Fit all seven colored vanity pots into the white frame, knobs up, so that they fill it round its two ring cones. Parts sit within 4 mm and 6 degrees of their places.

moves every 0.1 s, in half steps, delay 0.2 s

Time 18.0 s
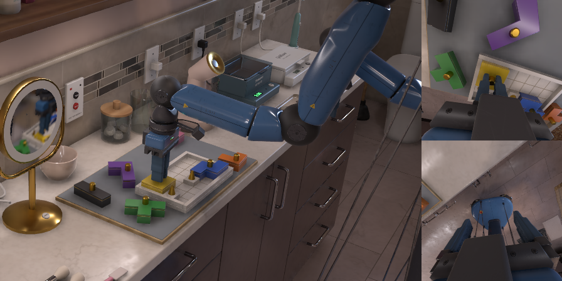C525 R597695709500600500578500562094e667660679 L490711633500600500536500593027e567657614

L502492499
L502478499
L493470495500496500500
L474468489500488500500
L449476482499470498505
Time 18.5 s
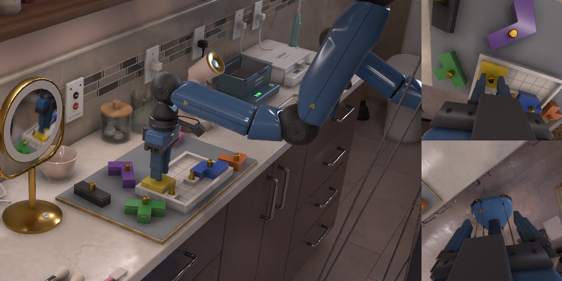C525 R597695709500600500578500562094e667660679 L489707632500600500535500594027e567657614

L422490474499448498500
L408498468500434500500
L402498467501430502500
L407500466501430502500
L409502467498428501500
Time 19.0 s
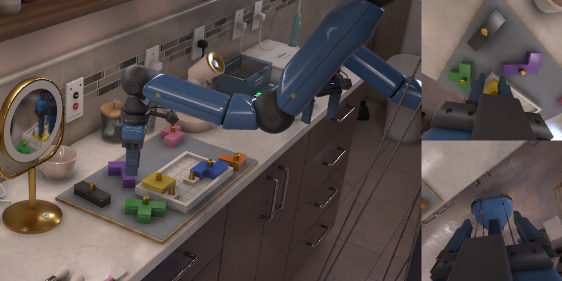C525 R597695709500600500578500562094e667660679 L468704625501600500486500599032e547648614

L427506474498436501500
L450510484501450502500
L475512491501468502500
L491504496
hold
